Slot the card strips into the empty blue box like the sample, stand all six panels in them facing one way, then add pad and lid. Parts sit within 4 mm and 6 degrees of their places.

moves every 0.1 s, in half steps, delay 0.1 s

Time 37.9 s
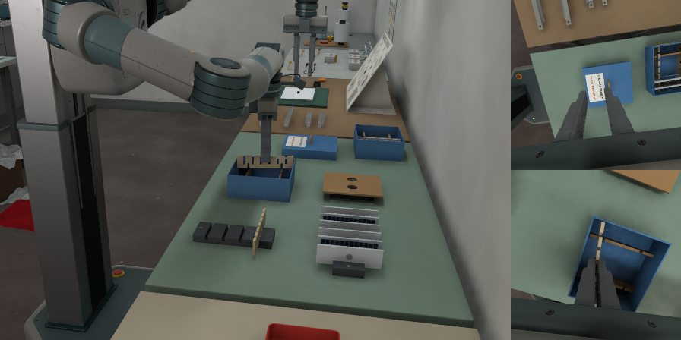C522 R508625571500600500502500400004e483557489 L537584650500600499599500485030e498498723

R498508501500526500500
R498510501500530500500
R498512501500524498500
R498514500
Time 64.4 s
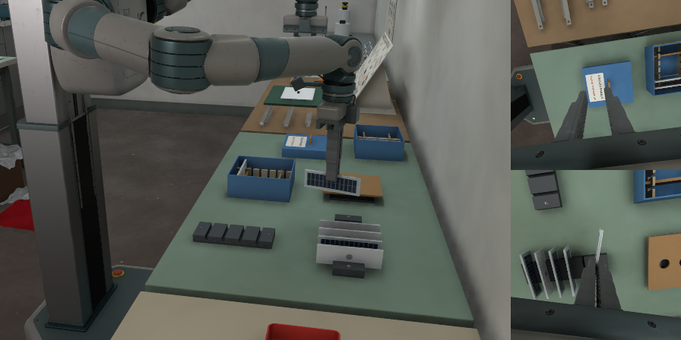C522 R541612514501600499547500588004e468541469 L537584650500600499599500485030e497498723

R382498632501596502500e503504503
R379500633501596502500e515508514
R380500631501596502500e523510522
R382500630502596500500
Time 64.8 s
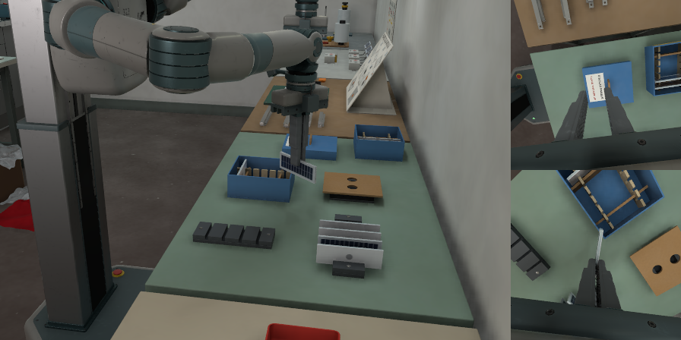C522 R523611534501600499584500554004e468540469 L537584650500600499599500485030e498498723

R385500628502594500500
R388500623502590500500
R401504610504580501500
R422518584501562502500
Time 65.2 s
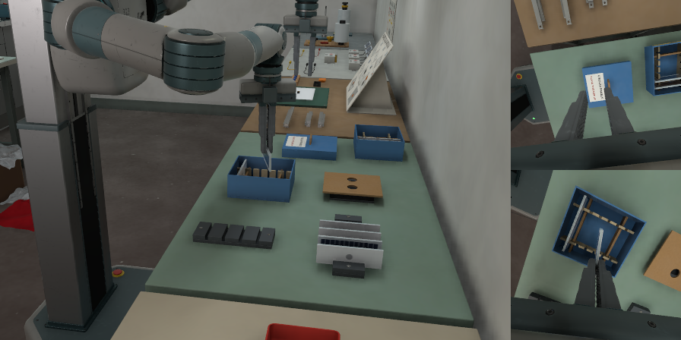C522 R506611553501600499600499507004e473542474 L537584650500600499599500485030e498498723

R447534557501542502500
R470546530
R487550513
R493550504e499528504
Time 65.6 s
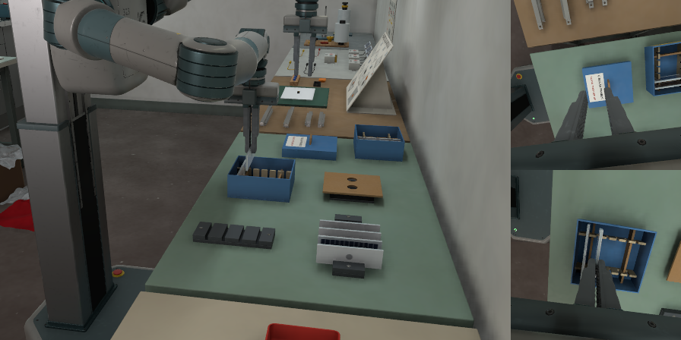C522 R498617562500600500599500484004e478547480 L537584650500600499599500485030e498498723

R496540501
hold
hold
hold
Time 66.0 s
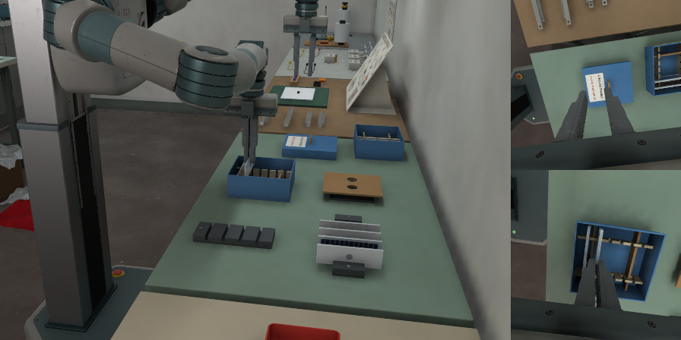C522 R497623562500600500599500484004e477551480 L537584650500600499599500485030e498498723

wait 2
R498500500
R498504500
R498508500
R500512500
